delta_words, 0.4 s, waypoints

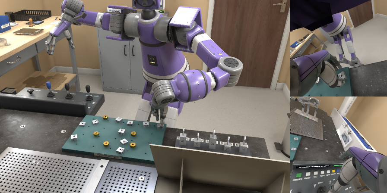R -409 422 1243, 0 100 0, -73 0 -68, 96, tips 15 -12 123, 21 106 124, 4 106 125, -13 107 122. L 57 640 940, 0 100 0, 16 0 -99, 32, tips 15 -23 125, 24 -70 125, 7 -71 125, -10 -41 66. Camera 695, -1 48 87, 100 1 0

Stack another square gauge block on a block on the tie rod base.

R right 0 L left 1 down 17 close 1t500500500i500500500r500500500
